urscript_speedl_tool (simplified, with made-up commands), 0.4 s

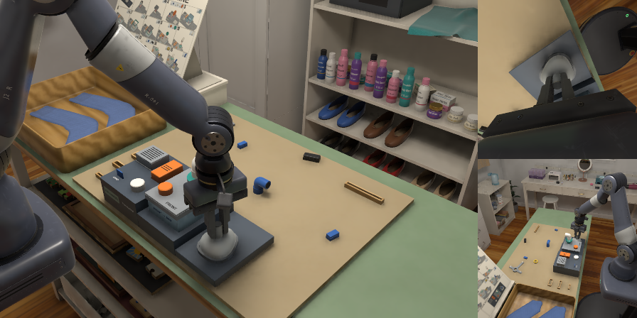R -51 630 696, 0 100 1, -86 0 -51, 17. Base. Camera 716, -1 56 83, 100 2 0

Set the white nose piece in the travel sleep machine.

speedl(in_tool([0.000, 0.001, 0.000, 0.00, 0.00, 0.00]), a=5)
rq_move(182)
set_base([0.000, 0.000, 0.000])
